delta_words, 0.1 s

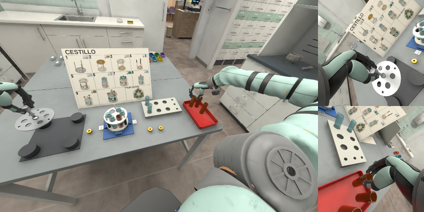R 239 399 480, 0 100 0, -73 0 69, 19, tips 12 23 104, 20 55 105, 5 56 105. L -396 293 240, 0 100 0, 13 0 -99, 10, tips 13 -27 104, 21 -49 106, 5 -50 105. Base. Camera 495, 7 71 70, 100 -9 0

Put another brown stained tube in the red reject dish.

R left 1 down 13 tipaway 0 close 15t501508498i499497499m500496499 L right 0 tipaway 0 close 10t501490497i498507497m500505498
